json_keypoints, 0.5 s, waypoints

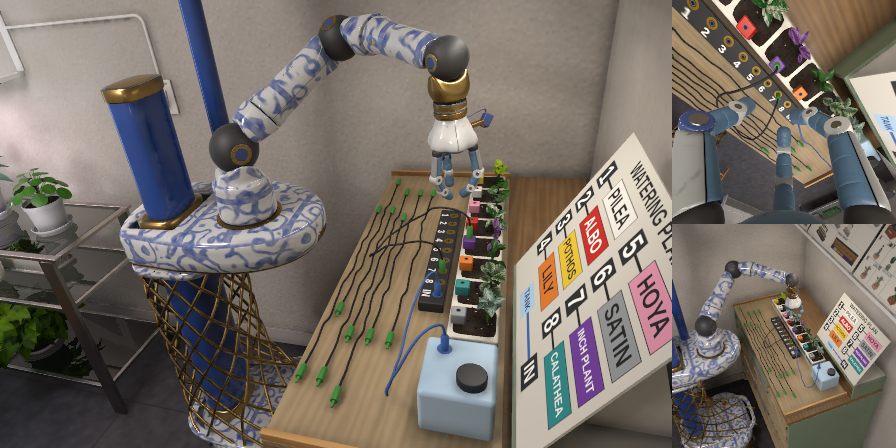R 551 -39 222, 6 -1 -100, 32 -95 3, 35, tips 0 -45 147, 14 8 147, -13 8 147. Base. Camera 622 -910 661, -31 81 -50, 95 29 -11
{"arm": {"points": [543.9, -37.7, 342.0, 542.5, -12.7, 221.5, 560.2, -64.8, 223.0], "thumb": [0.0, -44.9, 146.9], "index": [14.0, 8.1, 146.6], "middle": [-13.4, 7.6, 146.8]}, "base": [0.0, 0.0, 0.000]}

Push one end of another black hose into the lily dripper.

{"arm": {"points": [506.1, -87.1, 342.1, 494.2, -75.0, 220.2, 541.6, -102.0, 225.2], "thumb": [0.0, -44.5, 147.0], "index": [14.4, 8.3, 146.8], "middle": [-13.5, 8.1, 146.8]}, "base": [0.1, 0.0, 0.000]}
